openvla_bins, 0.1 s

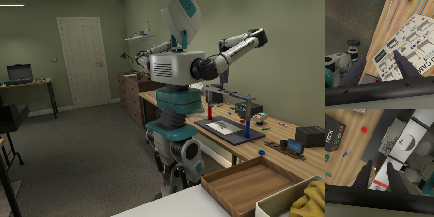R 427 -184 1444, 7 95 30, -72 25 -64, 42. L 107 -297 1764, 7 95 30, 60 -28 75, 78. Base. Camera 576, -7 -95 -29

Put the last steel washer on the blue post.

140 128 116 128 128 128 83 128 128 128 128 128 128 155 128 128 128
